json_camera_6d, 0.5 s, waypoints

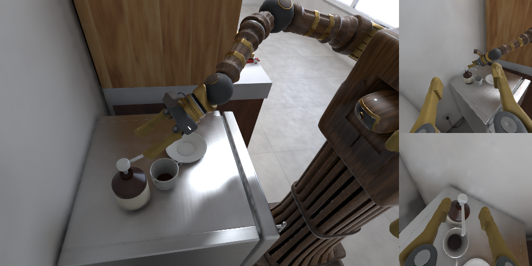R -126 21 504, -81 58 7, -43 -67 61, 60. L 222 50 227, -88 -29 38, 47 -67 57, 100. Camera 1453, 5 -69 -72
{"right": {"position": [-0.126, 0.021, 0.504], "rotation": [-0.402, -0.464, -0.790, -0.430, -0.666, 0.610], "gripper": 0.060}, "left": {"position": [0.222, 0.050, 0.227], "rotation": [-0.086, -0.681, -0.727, 0.468, -0.672, 0.574], "gripper": 0.100}}

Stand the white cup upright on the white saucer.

{"right": {"position": [-0.037, 0.031, 0.591], "rotation": [-0.421, -0.443, -0.792, -0.447, -0.659, 0.605], "gripper": 0.100}, "left": {"position": [0.223, 0.049, 0.228], "rotation": [-0.087, -0.683, -0.725, 0.466, -0.671, 0.576], "gripper": 0.100}}
